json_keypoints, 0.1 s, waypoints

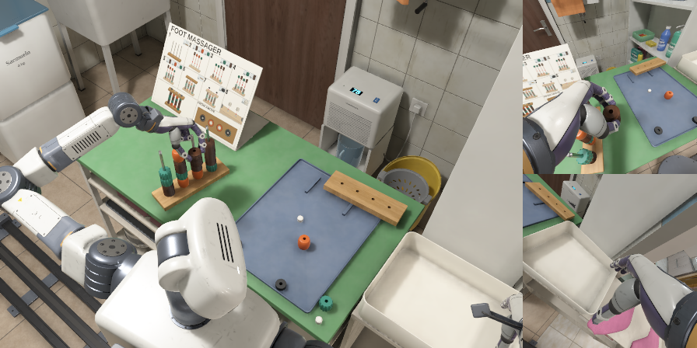R 354 -518 272, 0 0 -100, 100 0 0, 96, tips 15 -12 123, 21 106 124, 4 106 125, -13 107 122, -28 104 102. L 479 303 251, -10 -49 -87, -98 21 0, 28, tips 15 -25 124, 23 -67 125, 6 -69 125, -10 -43 56, -22 -42 51. Base. Camera -203 -269 1186, 57 31 -76, 48 -88 0
{"right": {"points": [354.1, -518.0, 392.0, 296.2, -517.9, 272.0, 412.2, -517.9, 272.1], "thumb": [14.9, -12.0, 123.1], "index": [21.1, 105.6, 124.2], "middle": [3.9, 106.3, 125.3], "ring": [-12.6, 106.7, 121.6], "little": [-28.1, 104.4, 102.2]}, "left": {"points": [491.1, 361.7, 355.5, 455.2, 308.3, 251.4, 502.5, 298.0, 251.6], "thumb": [14.9, -24.6, 123.9], "index": [23.5, -66.9, 125.2], "middle": [5.9, -69.1, 124.8], "ring": [-10.1, -43.3, 55.8], "little": [-21.9, -41.8, 50.8]}, "base": [0.0, 0.0, 0.000]}

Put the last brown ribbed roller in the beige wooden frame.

{"right": {"points": [354.3, -517.9, 391.9, 296.3, -518.0, 271.9, 412.3, -517.9, 271.9]}, "left": {"points": [487.6, 399.1, 364.1, 457.7, 343.9, 260.4, 490.9, 336.4, 260.4], "thumb": [15.8, -37.7, 120.6], "index": [22.5, -59.2, 123.3], "middle": [5.9, -62.3, 122.7], "ring": [-10.2, -43.6, 55.6], "little": [-21.5, -41.8, 50.8]}, "base": [0.0, -0.3, 0.000]}
